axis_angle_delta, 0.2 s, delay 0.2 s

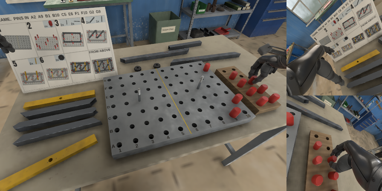R 578 -473 59, 0 0 -100, 97 -26 0, 16, tips 15 32 124, 24 63 125, 6 63 125, -9 41 57, -21 40 52. L 459 388 232, 0 0 -100, -96 -29 0, 96, tips 15 12 123, 23 -106 124, 6 -106 125, -10 -41 66, -22 -39 60. Base. Head 0 41. Camera 141 0 439, 67 0 -74, 0 -100 0

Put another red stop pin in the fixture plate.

right position: 0.5 0.8 5.0; rotation: 0.13 0.01 0.99 1.0; gripper: 0.1; thumb: 0.2 1.8 -0.7; index: -0.2 -1.1 -0.3; middle: 0.0 -0.9 -0.3; ring: -0.1 0.1 -0.1; little: 0.0 0.2 -0.2
left position: 0.0 0.0 0.0; rotation: -0.88 -0.48 -0.01 0.1; thumb: 0.0 0.0 0.0; index: -0.1 0.0 0.0; middle: 0.0 0.0 0.0; ring: 0.0 0.0 0.0; little: 0.0 0.0 0.1
base: 0.0 0.0 0.0
head: 0.1 0.0
